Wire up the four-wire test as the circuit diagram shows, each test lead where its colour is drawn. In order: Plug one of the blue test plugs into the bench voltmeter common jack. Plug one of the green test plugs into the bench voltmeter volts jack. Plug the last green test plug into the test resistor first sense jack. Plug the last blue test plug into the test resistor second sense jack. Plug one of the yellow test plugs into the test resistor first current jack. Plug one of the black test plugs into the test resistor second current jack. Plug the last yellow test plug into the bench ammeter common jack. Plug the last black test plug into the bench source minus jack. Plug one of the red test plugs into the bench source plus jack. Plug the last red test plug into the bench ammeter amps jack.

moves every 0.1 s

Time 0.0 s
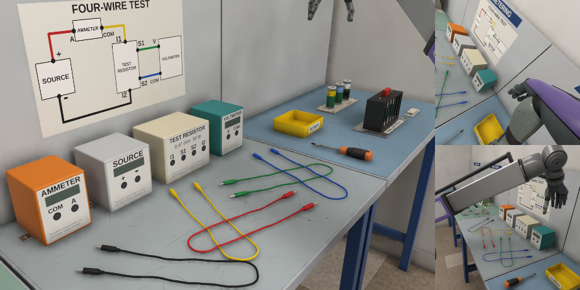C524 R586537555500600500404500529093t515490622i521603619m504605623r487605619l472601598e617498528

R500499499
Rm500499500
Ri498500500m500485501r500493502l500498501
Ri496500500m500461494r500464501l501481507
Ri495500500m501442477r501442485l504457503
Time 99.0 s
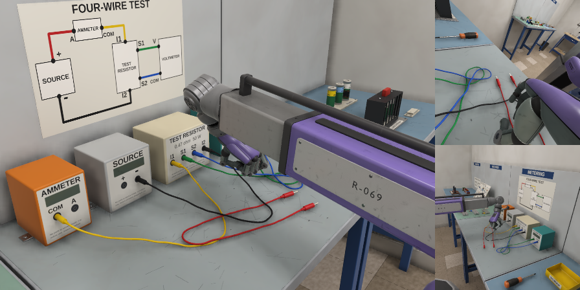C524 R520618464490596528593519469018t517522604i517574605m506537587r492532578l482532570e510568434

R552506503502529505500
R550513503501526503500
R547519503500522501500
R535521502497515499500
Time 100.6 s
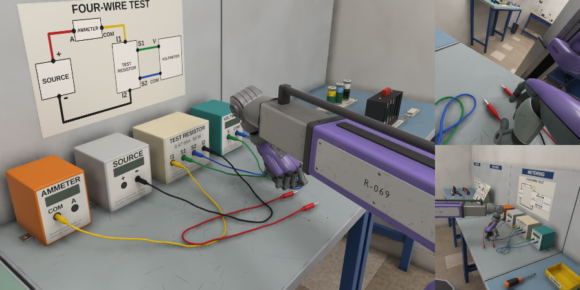C524 R543628465500596528575518436018t517522604i517574605m506537587r492532578l482532570e531576444

R503505503498500499500t500502500i500498500
R506511506496501498500t500505500i500495500
R509518510493502496500
R509522511491502495500i500495500
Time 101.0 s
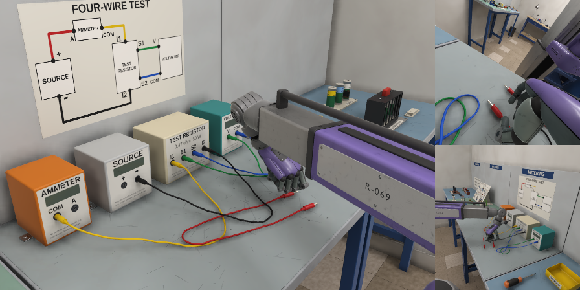C524 R546633467504598521574511434011t517526604i517569605m506537587r492532578l482532570e532580449

R507522509494501496500t500502500
R504518504497501498500
R501513500t500500499
R500509500500500500500t501502498i501495498m500499499r500499498l500500499
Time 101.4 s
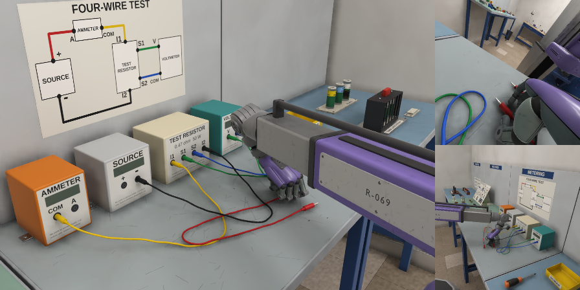C524 R547640469507598516574506433009t517528604i518567605m506537587r492532578l482532570e532587454

R500505500t501500500i500499500m501500500r499500500l500500501
Ri500498500l500500501
Rt500500501i500501501m500500501
Ri500502501
Rr500500499
Rt500503500i500498501
Rt500505500i500497501
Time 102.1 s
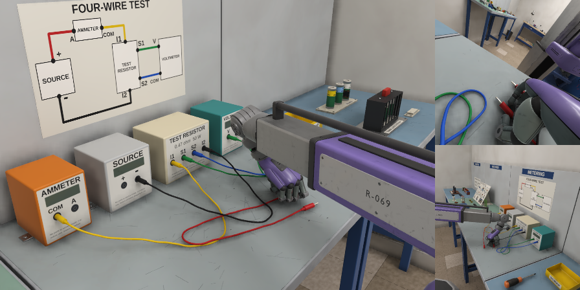C524 R547641469507598516574506433006t518529604i518565604m506536587r491532579l482532571e532588454

Ri500496501
Rt500504500i500496500
Ri501496500
Rt500502500i501496500
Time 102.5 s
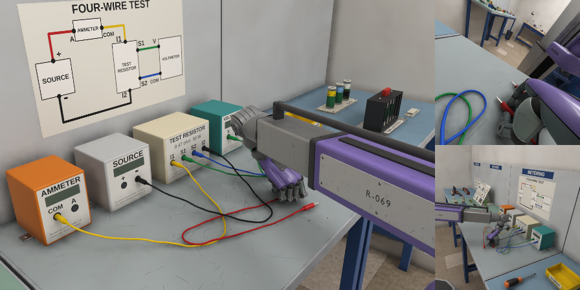C524 R547641469507598516574506433000t518534604i518562604m506536587r491532578l482532571e532588454

Rt500497500i501496500
Rt500498499i499500500
Rt501509495i501492496m500500498r500499497l501500498
Rt502519490i503485489m500498496r501499496l502499496
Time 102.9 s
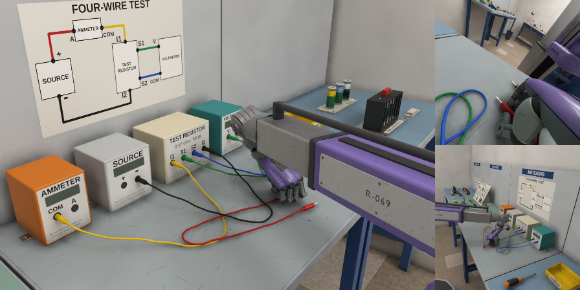C524 R547641469507598516574506433000t518534603i519559603m506536587r491532578l482532570e532589454

Rt503523486i505480484m500498496
Rt502519488i504483486m500498496r500499496l502499496
Rt502517490i503486491m500498496r500499496l502499496
Rt502513493i502490495m500498496r500499496
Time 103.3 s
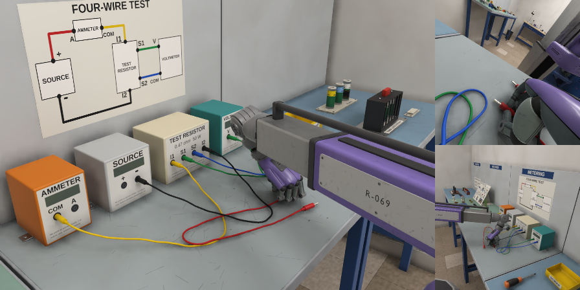C524 R547641469507598517574506433000t517537603i520556602m506534582r492530574l483530565e532589454

Rt502511494i502491496m500499496r500499496l501499496
Rt502514492i503488493m500499496r500499496l501499496
Rt502516489i503485489m500499496r500499496l500500497
Rt503518488i504483487m500499496r500499496
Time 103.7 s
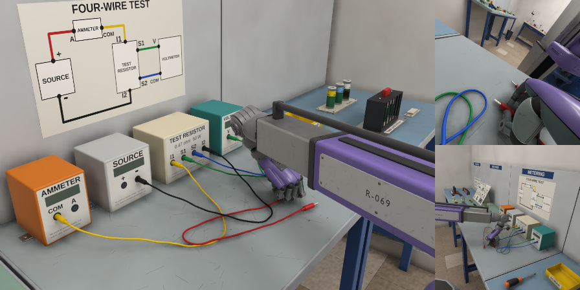C524 R547641469507598517574506433000t518537603i519557603m507532577r492529570l484529560e532588454

Rt503520486i504481485m500499496r500499496l500501499
Rt504522483i505480483r500500496l500501499
Rm500500497r500500496l500501499
Ri504481484l500501499
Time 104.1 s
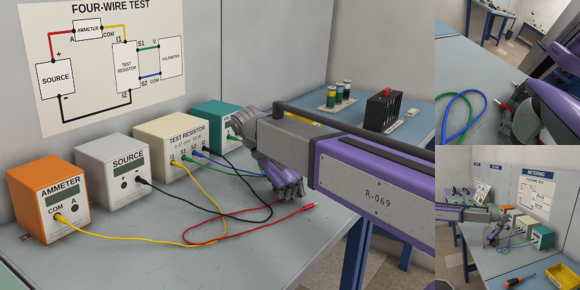C524 R547641469507598517574506433000t518537603i519556602m507531573r492528566l483530558e532588454

Rr500500497
Rm500501498
R501498499
R501493499502499501500
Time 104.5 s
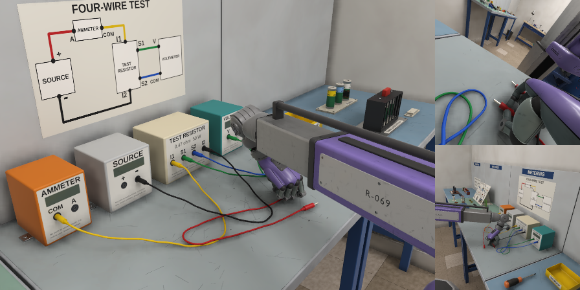C524 R547641469507598517574506433000t518538604i520556602m507532570r492528564l483531557e532588454

R500485498506498503500
R497477497508496504500
R488467494507490503500
R478459491505483501500
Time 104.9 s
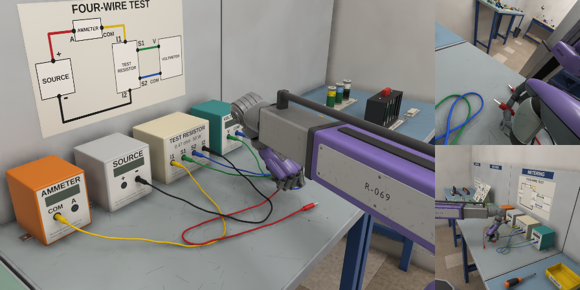C524 R544630468500597526580515441000t518538604i520556603m507532570r492528564l483531557e532580448

R468462488502478499500
R461470487501474498500
R456480486500472497500
R452487485499472496500
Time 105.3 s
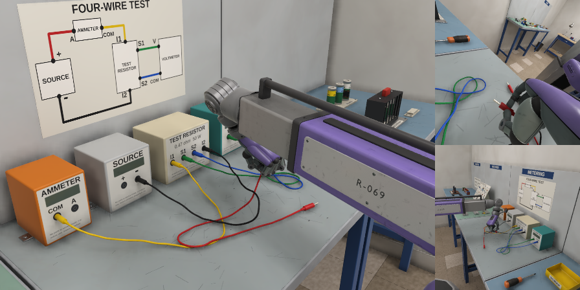C524 R528619463494596526595513473000t518538604i520556603m507532570r492528564l483531557e520570436

R451495485498473495500
R451498485497473495500
R452500485496473495500
R452500484497473495500
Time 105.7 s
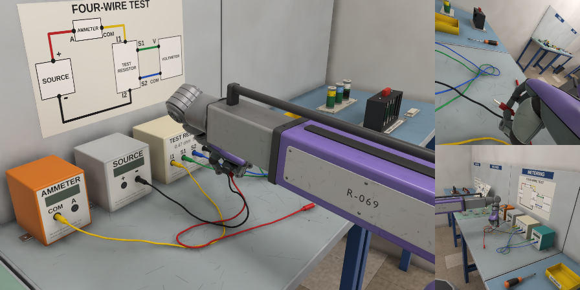C524 R510618458493598520600506505000t518538604i520556603m507532570r492528564l483531557e503570425

R452500484498473496500
R451499484499472497500
R450499484500471499500
R451500484501471500500t503522481i504481485
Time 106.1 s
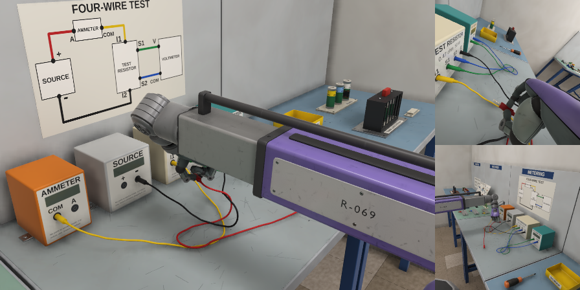C524 R490619453492599515591501541000t518538604i520556603m507532570r492528564l483531557e490571414

R451503484501471500500
R453506485501472500500
R454512487501476500500
R457516490500482501500
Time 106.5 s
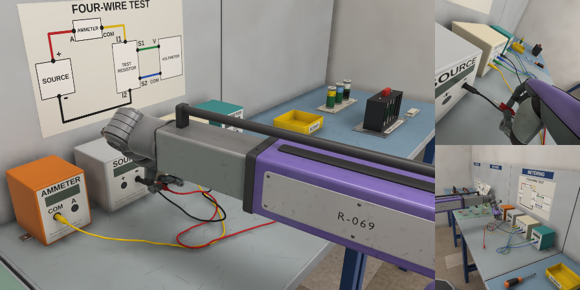C524 R468622446488599512567499574000t517538604i520556603m507532570r492528564l483531557e481573404

R466518497500489501500
R477515503
R489509504
hold
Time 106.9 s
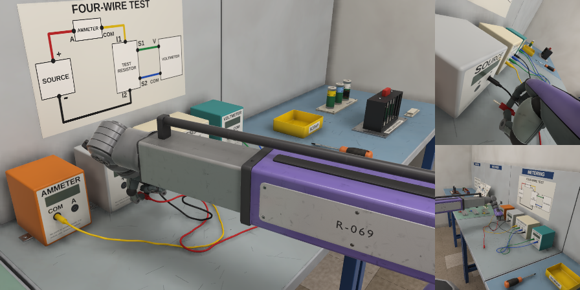C524 R460628447487599511562499579000t517538604i520556603m507532570r492528564l483531557e474578404

hold
R501499500
hold
hold
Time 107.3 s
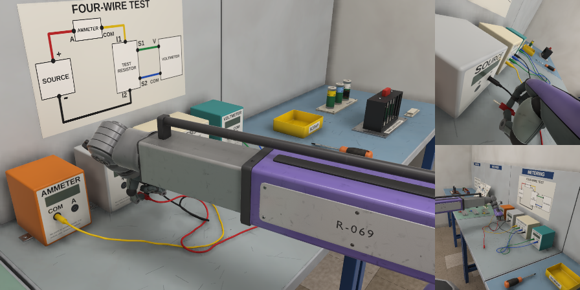C524 R460628447487598511562500579000t517538604i520556603m507532570r492528564l483531557e474579404

hold
hold
R498499503500499500500
R495498506t504522480i504481486
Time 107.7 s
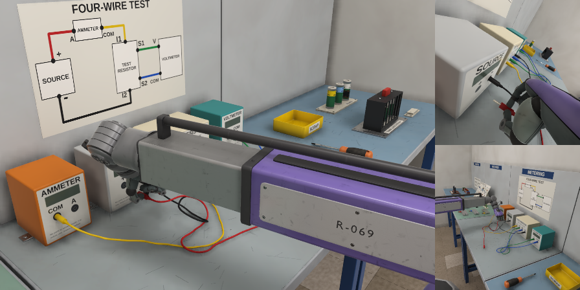C524 R459627448487599511561500579000t517538604i520556603m507532570r492528564l483531557e474579404

R491498509500499500500
R489498510500498501500
R489498510
R492498508
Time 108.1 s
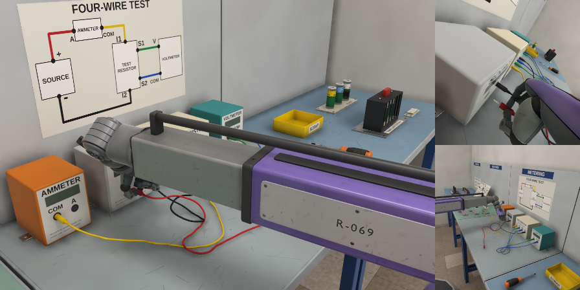C524 R455627451486598510560500580000t518538604i519557603m507532570r492528564l483531557e470578408

R494499506
R495499505
R496499504
R496499504
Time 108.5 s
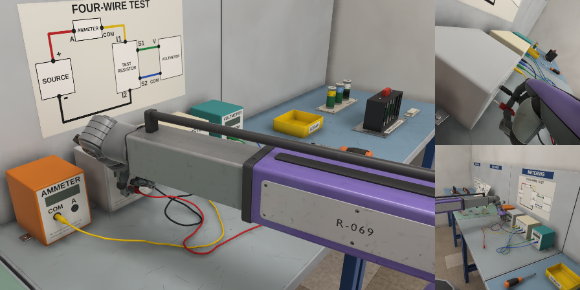C524 R453627453486598510560500580000t518538604i519557603m507532570r492528564l483531557e468578410

R497499504
R497499503
R498499502
hold
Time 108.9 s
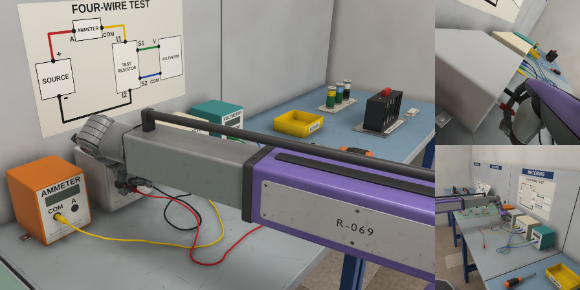C524 R451627455486598510560500580000t517538604i519557603m507532570r492528564l483531557e466578411

hold
hold
R498499502500501500500
R495499504500502500500
R493499505500503501500
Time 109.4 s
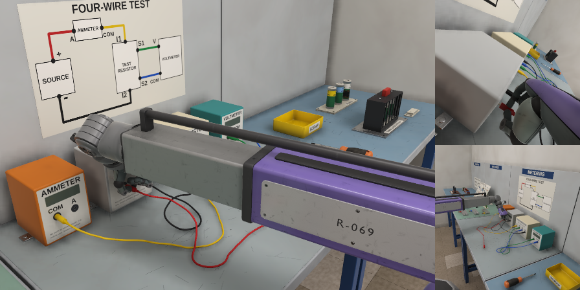C524 R451627455486598511561500579000t517539604i519557603m507532570r492528564l483531557e465578412

R493500506501504501500
R493500506501504501500
R492500507
R492500508
